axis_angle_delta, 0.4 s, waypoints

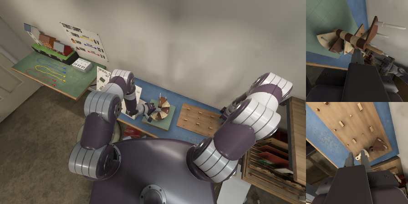R 352 -463 178, 0 2 -100, 70 -71 -1, 24. L 424 -38 174, 27 -75 -61, 22 -57 80, 0. Base. Camera 10 -2 1007, 50 1 -87, 1 -100 0

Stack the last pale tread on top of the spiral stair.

right position: -2.6 -6.4 -4.1; rotation: -0.88 0.02 -0.48 1.0
left position: 0.0 0.0 0.0; rotation: -0.99 -0.04 -0.12 0.1; gripper: 0.0
